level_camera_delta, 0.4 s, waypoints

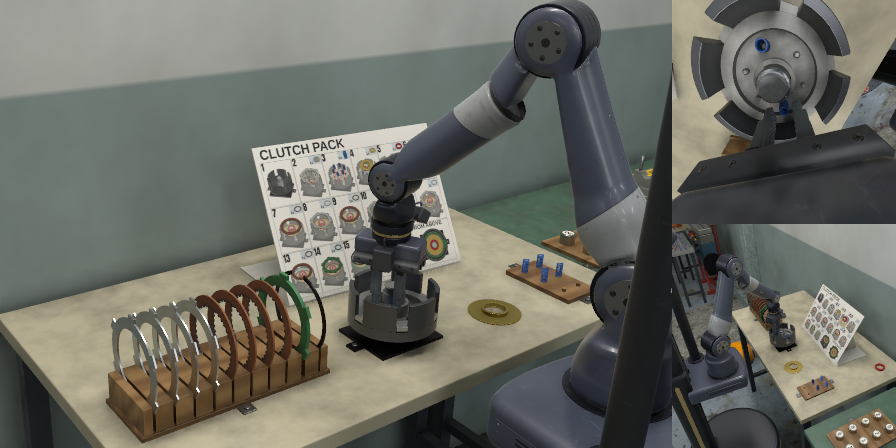R 115 667 1294, 0 100 0, 93 0 -38, 26. Base. Camera 749, 2 38 93, 100 -5 0

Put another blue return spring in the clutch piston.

R534455527500488500500
